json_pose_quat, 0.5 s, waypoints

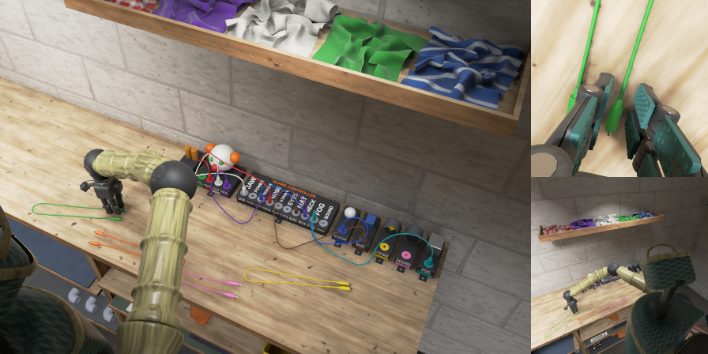R 738 325 864, 1 0 -100, 97 23 1, 25. Camera -117 -545 2249, 63 22 -75, 33 -95 0
{"arm": {"position": [0.738, 0.325, 0.864], "rotation": [0.002, 0.622, 0.783, 0.003], "gripper": 0.025}}

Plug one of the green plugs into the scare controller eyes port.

{"arm": {"position": [0.738, 0.325, 0.856], "rotation": [0.003, 0.622, 0.783, 0.007], "gripper": 0.000}}
